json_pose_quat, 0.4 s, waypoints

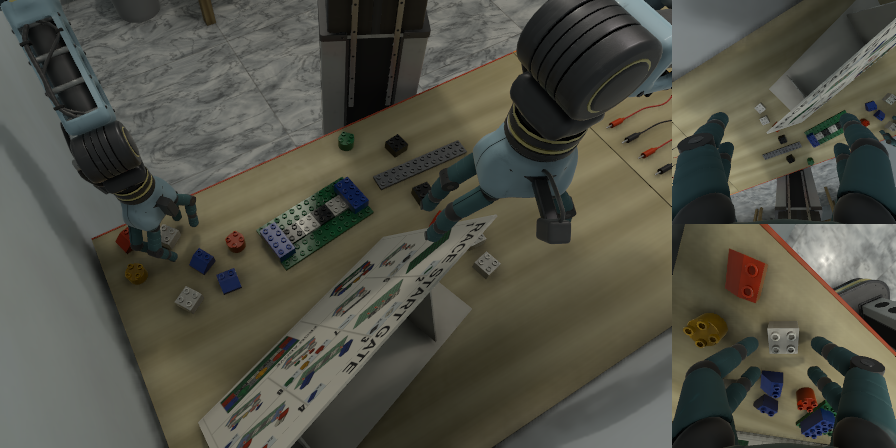R 306 -376 30, 6 13 -99, -90 43 0, 54, tips 19 -34 131, 19 36 131, -19 35 131, -19 -35 131. L 462 60 331, 0 0 -100, -2 -100 0, 112, tips 19 66 131, 19 -66 131, -19 -66 131, -19 66 131. Base. Camera 715 -125 792, -48 3 -88, 6 100 0
{"right": {"position": [0.306, -0.376, 0.030], "rotation": [0.060, -0.531, 0.844, 0.039], "gripper": 0.054, "thumb": [0.019, -0.034, 0.131], "index": [0.019, 0.036, 0.131], "middle": [-0.019, 0.035, 0.131], "ring": [-0.019, -0.035, 0.131]}, "left": {"position": [0.462, 0.060, 0.331], "rotation": [0.001, -1.000, 0.008, 0.001], "gripper": 0.112, "thumb": [0.019, 0.066, 0.131], "index": [0.019, -0.066, 0.131], "middle": [-0.019, -0.066, 0.131], "ring": [-0.019, 0.066, 0.131]}, "base": [0.000, 0.000, 0.000]}

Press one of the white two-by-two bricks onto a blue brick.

{"right": {"position": [0.306, -0.377, 0.021], "rotation": [0.060, -0.531, 0.844, 0.038], "gripper": 0.023, "thumb": [0.019, -0.020, 0.131], "index": [0.019, 0.021, 0.132], "middle": [-0.019, 0.020, 0.131], "ring": [-0.019, -0.020, 0.131]}}
